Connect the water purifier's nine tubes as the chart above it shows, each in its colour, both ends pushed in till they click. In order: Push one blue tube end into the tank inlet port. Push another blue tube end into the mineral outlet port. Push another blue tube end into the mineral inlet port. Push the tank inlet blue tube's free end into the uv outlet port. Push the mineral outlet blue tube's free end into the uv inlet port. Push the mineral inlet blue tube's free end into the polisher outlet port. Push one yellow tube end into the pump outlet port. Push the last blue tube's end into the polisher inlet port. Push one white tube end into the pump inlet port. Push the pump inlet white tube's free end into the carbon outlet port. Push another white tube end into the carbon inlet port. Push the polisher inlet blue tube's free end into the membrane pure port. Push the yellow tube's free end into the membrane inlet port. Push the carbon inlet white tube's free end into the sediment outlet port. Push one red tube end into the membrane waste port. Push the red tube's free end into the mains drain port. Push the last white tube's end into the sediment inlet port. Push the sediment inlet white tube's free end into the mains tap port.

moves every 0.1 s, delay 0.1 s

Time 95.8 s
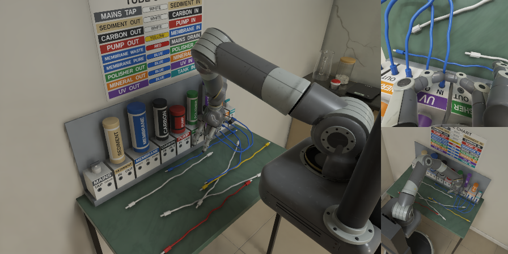C533 R532690535502598521435517426000t500488660i530612667m500508660r470612667e519558447

Rt500505495i500499500m500494496r500500499
Rt500498497i500510493m500503499r500510492
Rt500494498i500516489m500508500r500515489
Rt500493499i500513490m500509501r500512491
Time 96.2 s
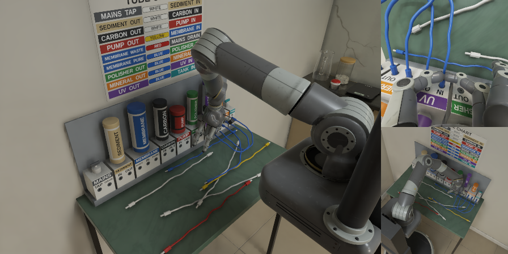C533 R532690535502598521435517426000t500487658i530614665m500509659r470614665e519558447

Ri500507494m500507501r500508494
Rt500497500m500503500
Ri500504496
Ri500503497
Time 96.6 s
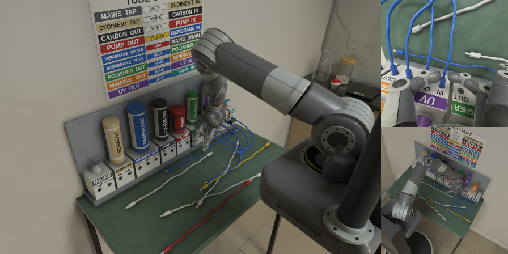C533 R532690535502598521435517426013t500481658i530622659m500517660r470625657e519558447

R501500499i500503497
Ri500504496
R501498498i500504496
R502495496
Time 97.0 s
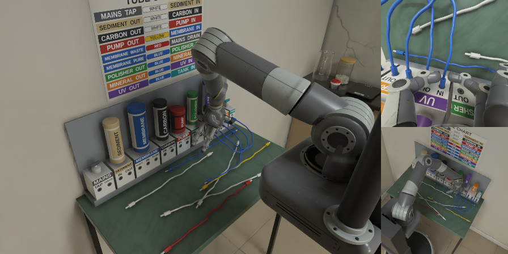C533 R532690535502598521435517426013t500481658i530622659m500517660r470625657e519557447

R506487489500499500500
R509479479499496500500
R508479466498488500500
R504484456496479500500
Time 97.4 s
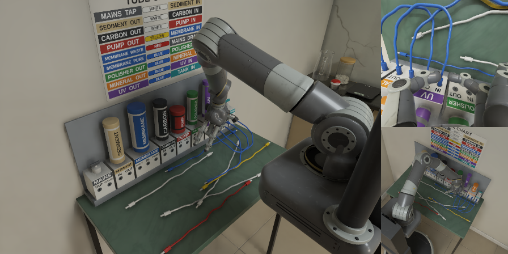C533 R535683528501598520439517423013t500481658i530622659m500517660r470625657e520550444

R498493454495474499500
R495500457495472499500
R493504458494471498500
R494505459495471498500
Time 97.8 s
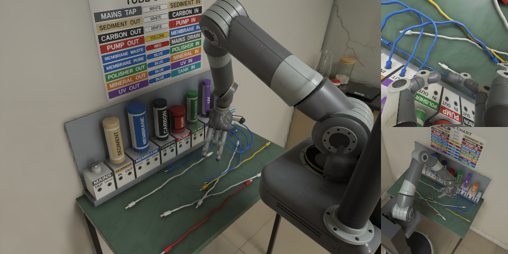C533 R533681506495599512480511403013t500481658i530622659m500517660r470625657e525535437

R494506458495471497500
R493506458495471497500
R492507459496471497500
R494507461496473496500
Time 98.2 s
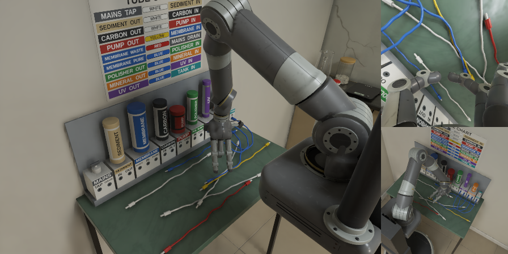C533 R531684489496600505520506402013t500481658i530622659m500517660r470625657e525532434

R495507467497477496500
R496505475498483497500
R498503483498489499500
R499502490499493499500
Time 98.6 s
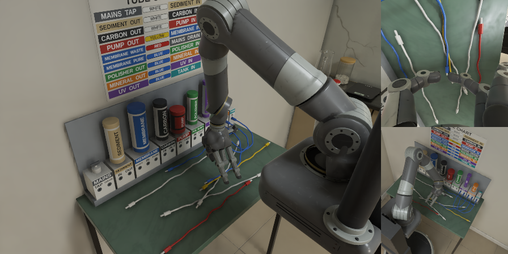C533 R529686476500600501550501413013t500481658i530622659m500517660r470625657e523531429

R500501496
hold
hold
R500500500
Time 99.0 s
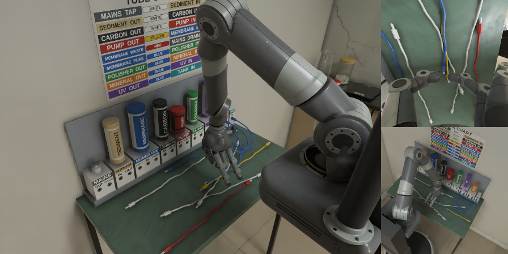C533 R529687474501600500553500415013t500481658i530622659m500517660r470625657e522530427

hold
hold
R497511499499500500500t500496500m500504500
R495524497498500500500
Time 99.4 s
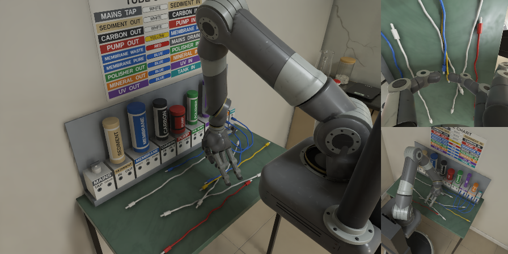C533 R528687474500600500553500415013t500480658i530622659m500517660r470625657e522531427

R494533497498500499500
R494535498499501499500
R495528498
R498518499
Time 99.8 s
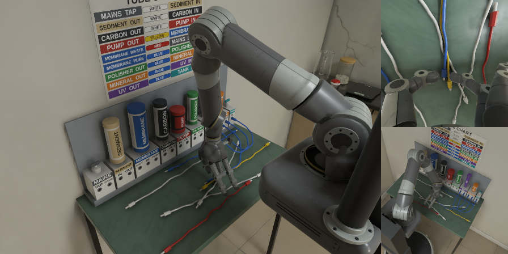C533 R526701473502600497553496415021t500477658i530622659m500521660r470625657e518541433

R500510500
R500506500
R497503504
R495501509
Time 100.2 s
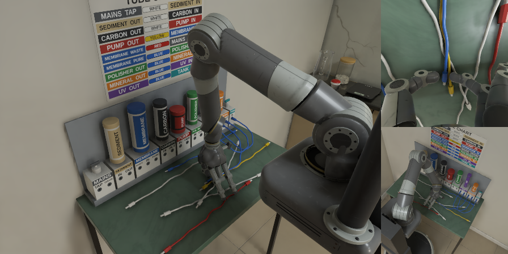C533 R525706473502600497553497415021t500477658i530622659m500521660r470625657e517546436

R494500510499500500500
R493501511
R494501512500505500500
R495501512500511500500
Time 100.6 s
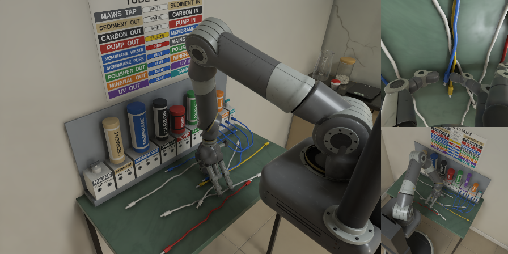C533 R522706478502600497552496414021t500477658i530622659m500521660r470625657e516548436

R497500509500510500500
R500500507501507500500
R507500504501504500500
R513499501t500501500m500498500
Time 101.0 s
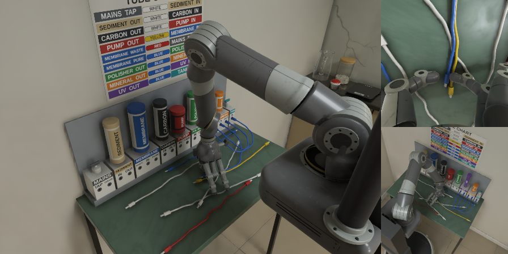C533 R522706481501600497540497408021t500477658i530622659m500521660r470625657e515551436

R514498500498500500500
R511498500496500499500m500499500
R505499501
R501500500
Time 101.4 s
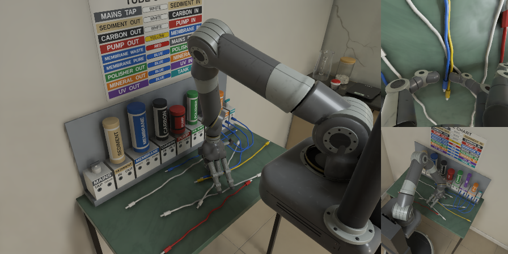C533 R527706481502600493539493408019t500477658i530622659m500520660r470625657e517550439

hold
hold
hold
R500502496500503499500t500503500i500503497m500497500
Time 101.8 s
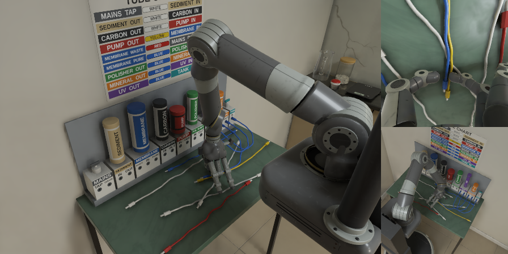C533 R527706481502600493539493408019t500477658i530622659m500520660r470625657e517550439

R500503493500505499500t500503499i500502498m500495498r500499501
R500505495500504500500t500503500i500503497m500498500r500500499
R500506498t500503499i500502498m500495498r500499501
R500505500t500506497i500499501m500490496r500495504
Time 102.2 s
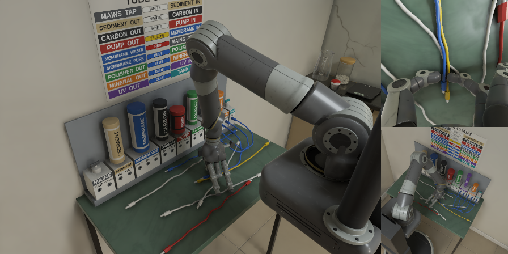C533 R527707479503600493534493406012t500480658i530621660m500516659r470624658e516551438

R499503500t500500499i500504497m500500501r500501500
R498502500t500503499i500502498m500497500r500497503
R497501499t500499501i500504496m500502502r500503498
R496501499t500505499i500501499m500494499r500497502
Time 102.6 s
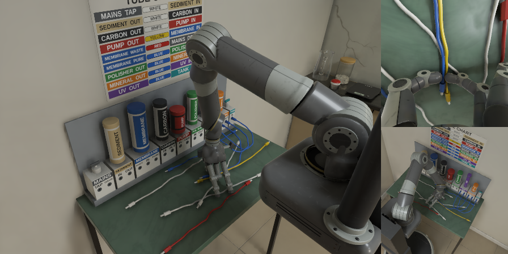C533 R527708479503600493534493406005t500483656i530621661m500511656r470623659e516552438

R496501499t500504502i500505496m500499504r500502498
R497501499t500504501
R498501499t500500501m500502503
R498502499t500507496i500499500m500491496r500502498
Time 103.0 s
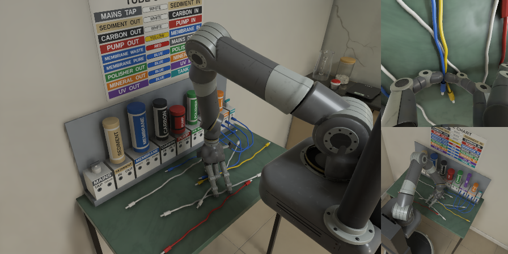C533 R526708479503600493534493406001t500485658i530624658m500509658r470621660e515552438

R498501499t500513492i500494505m500483490r500497502
R498497499t500516490i500493506m500478486r500493505
R499490500i500492506r500493505
R500479500t500516490i500492506m500478486r500496503
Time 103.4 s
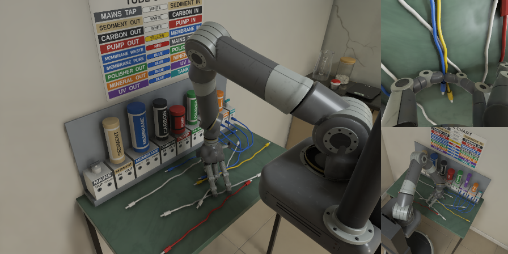C533 R525707479502600493534493406000t500486658i530618662m500508658r470612667e515552437

R500471500i500492506r500499501
R500471500i500492505
R500477500t500517489i500492505m500477485r500501499
R500487500i500492505
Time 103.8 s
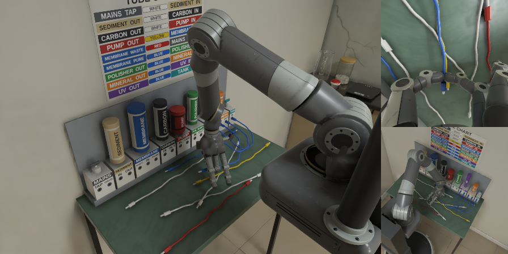C533 R525694479502600494534493406000t500486658i530607670m500508658r470608670e517541432

Ri500492505
Ri500493504r500497502
Ri500496502r500495503
hold
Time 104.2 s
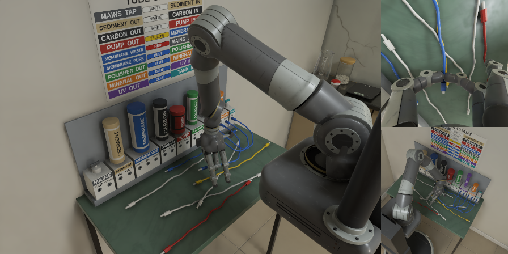C533 R525693479502600493534493406000t500486659i530599675m500508658r470606671e517541431

R501492505500504500500i500499500r500498501
R503479512501511500500i500498500r500498501
R506473520502519501500i500498501r500498501
R508475527504526502500i500497501
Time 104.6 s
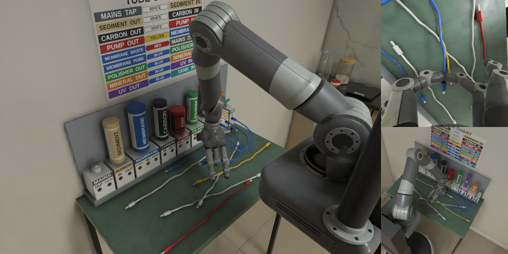C533 R526688482501600494523494403000t500486659i530597675m500508659r470603673e518538430

R509484533506530502500r500498501
R509493536507531502500r500498501
R509500536508530501500
R509503536508529499500r500498501
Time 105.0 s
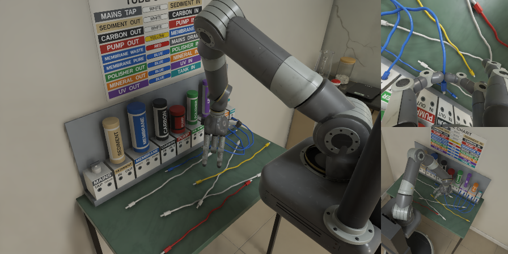C533 R530682497498600504477503403000t500486659i530594676m500508658r470601674e521536432

R506507539508529498500
R500512544508529498500
R495515541507523498500r500499500
R491516531505514499500t500517488r500499500
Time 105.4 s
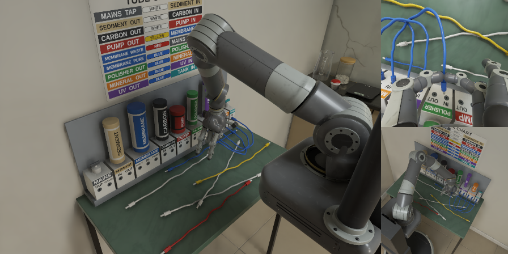C533 R532686515504599514438514423000t500486659i530594676m500508658r470599675e516546435

R490513519503506499500r500498500
R492509511r500497501
R495505506501500500500r500497501
hold
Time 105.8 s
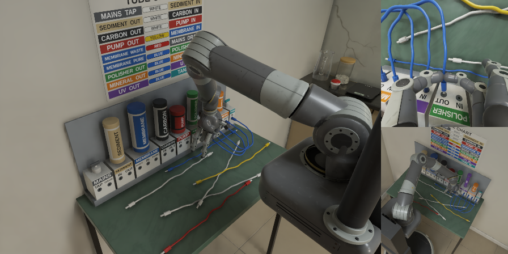C533 R528691524507598517432517429000t500486659i530594676m500508658r470596676e513558438

hold
hold
hold
hold
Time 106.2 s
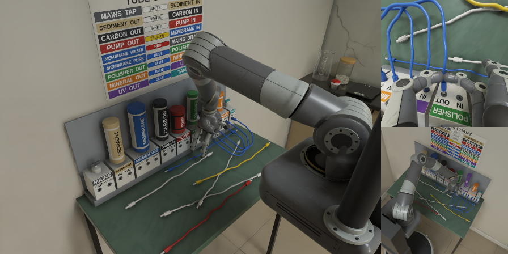C533 R528691524507598517432518429000t500486659i530594676m500508658r470595676e513558438

R498501502
R496502503
R497503503
R498502503
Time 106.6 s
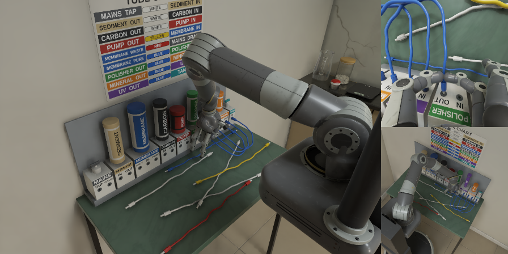C533 R527692524507598517432518429000t500486659i530594676m500508658r470595676e513559438

R498502503
R498502503
R496500503
R495498503
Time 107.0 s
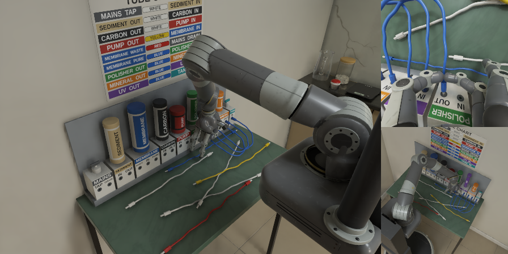C533 R526693525507598517432518429000t500486659i530594676m500508658r470595676e513560439

R493496503
R492496502
R493497502
hold
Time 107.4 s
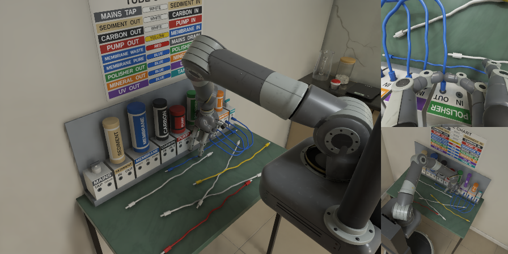C533 R525691525507598517432518429000t500486659i530594676m500508658r470595676e513560438

hold
R495498504501499502500
R493498505502497503500
R492498507503496503500
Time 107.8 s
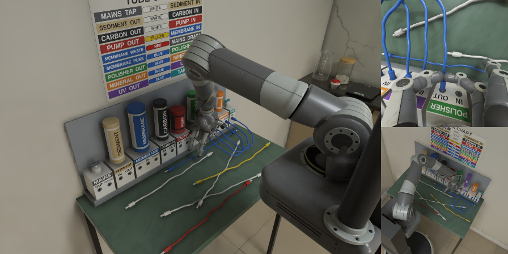C533 R524691526506598518432517429000t500486659i530594676m500508658r470595676e513560438

R490497509503496503500
R489498509
R490498508
R490498508
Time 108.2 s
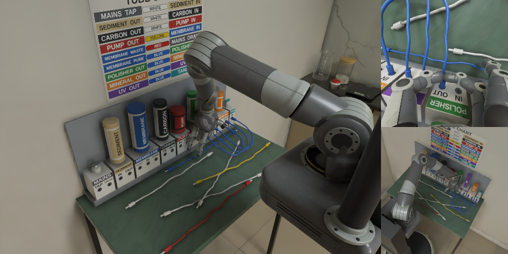C533 R523691527502598521435517426000t500487659i530594676m500508658r470595676e514558439

R491498507
R494499505
R497499502
R498499501
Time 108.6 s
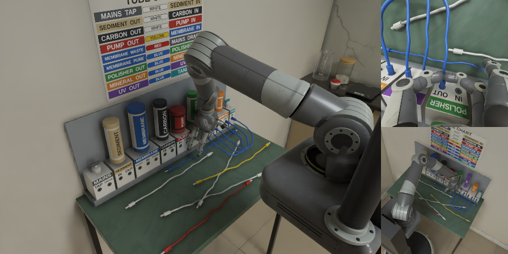C533 R523691527502598521435517426000t500487659i530594676m500508658r470595676e514557439

R499500500
hold
hold
R499500501m500477485
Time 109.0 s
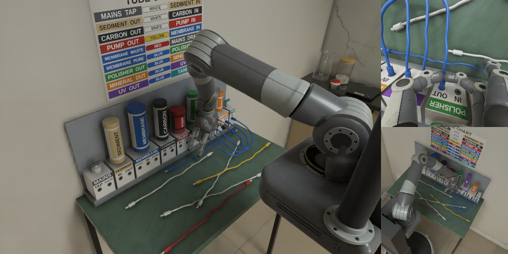C533 R523691526502598521435517426000t500487659i530594676m500508658r470595676e514557439

R500500500t500512492i500508496m500484490r500507497
R500500499t500502496i500520489m500497497r500520489
R500499499t500495499i500520489m500507501
R501498498t500494499i500520487m500509502r500518488
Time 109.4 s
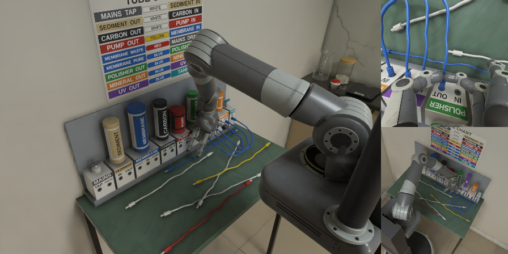C533 R524691526502598521435517426000t500486658i530607670m500509658r470608670e514557439

R503495496500499500500t500494500i500514489m500510502r500513490
R506486487499498500500t500497500m500505501r500510492
R509478476499495500500m500501500
R505479463497485500500
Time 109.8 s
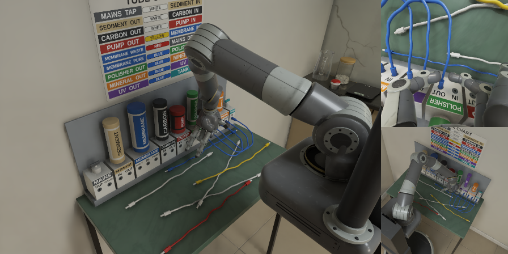C533 R526685520501598521438517424014t500481657i530624657m500518660r470623658e516549436

R498485452494475500500
R492494451492470500500
R489500454492468499500
R487504456492468498500
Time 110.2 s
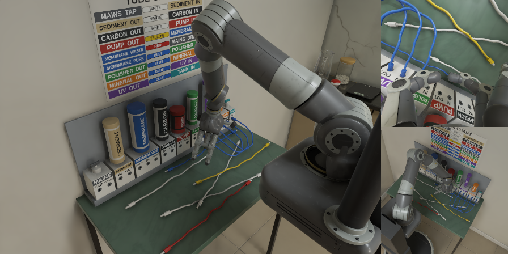C533 R523682499494599510476509403014t500480657i530625657m500517660r470623658e520536431

R487506456492468497500
R487507455493468496500
R488508457493469496500
R490508465495474496500
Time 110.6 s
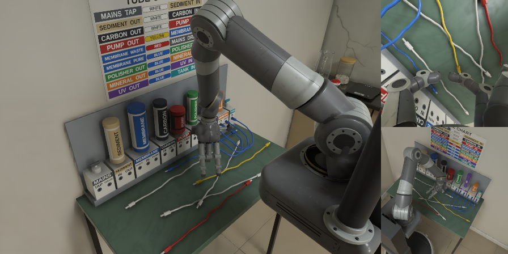C533 R518684480498600498525498403014t500480657i530625657m500517660r470623658e518534425

R493507474496481496500
R495504482497487497500
R496502489499492499500
R499501495
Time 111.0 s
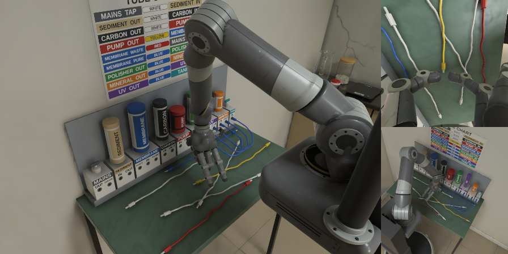C533 R515687471503600494545494411014t500480657i530625657m500517660r470623658e515536420

R500500499
R500500500499500500500
hold
hold
